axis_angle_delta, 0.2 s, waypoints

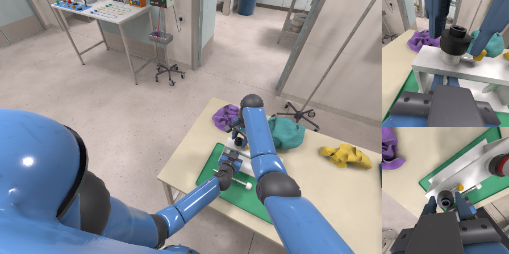R 633 71 182, 0 0 -100, -41 -91 0, 48. L 632 71 91, 94 0 -34, 0 -100 0, 14. Base. Camera 98 36 867, 56 30 -77, 47 -88 0

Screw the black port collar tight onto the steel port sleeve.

right position: 0.0 0.1 0.0; rotation: 0.01 0.00 1.00 48.0; gripper: 4.9
left position: -0.1 0.0 0.0; rotation: -0.54 0.57 0.62 0.4; gripper: 0.0
base: 0.0 0.0 0.0
